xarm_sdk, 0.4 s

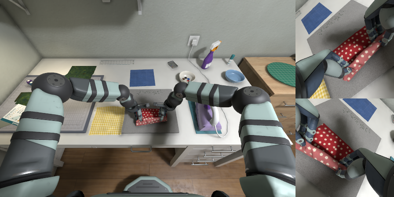R 494 -77 160, -45 22 -86, 89 1 -46, 14, tips 11 18 105, 18 45 106, 3 44 107, -11 39 103. L 483 42 164, -45 -24 -86, -88 -1 47, 0, tips 13 -31 104, 17 -41 105, 4 -38 105, -11 -38 102. Base. Head 0 52. Camera 131 0 812, 61 0 -79, 0 -100 0
right.set_servo_cartesian([493.7, -76.7, 160.2, -152.0, -11.5, 84.8])
right.set_gripper_position(143)
right.move_thumb(11.2, 18.3, 105.0)
right.move_index(18.4, 45.1, 106.2)
right.move_middle(2.5, 43.9, 106.6)
right.move_ring(-10.7, 38.9, 102.6)
left.set_servo_cartesian([482.6, 41.5, 163.8, 151.4, -12.1, -82.6])
left.set_gripper_position(0)
left.move_thumb(12.7, -30.6, 104.0)
left.move_index(17.2, -40.9, 105.1)
left.move_middle(4.1, -37.8, 105.4)
left.move_ring(-10.8, -37.9, 102.4)
base.move(0.0, 0.0, 0.0)
head.move(0.1, 52.0)

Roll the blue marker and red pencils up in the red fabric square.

right.set_servo_cartesian([492.1, -76.9, 160.4, -146.4, -11.0, 83.7])
right.set_gripper_position(3)
right.move_thumb(14.0, 38.4, 100.2)
right.move_index(16.8, 33.3, 101.4)
right.move_middle(3.8, 38.1, 103.3)
right.move_ring(-10.6, 39.3, 102.4)
left.set_servo_cartesian([480.7, 41.8, 165.2, 146.0, -11.3, -81.5])
left.set_gripper_position(2)
left.move_thumb(14.1, -42.3, 100.1)
left.move_index(16.5, -33.1, 102.1)
left.move_middle(4.2, -34.2, 103.2)
left.move_ring(-10.8, -37.8, 102.4)
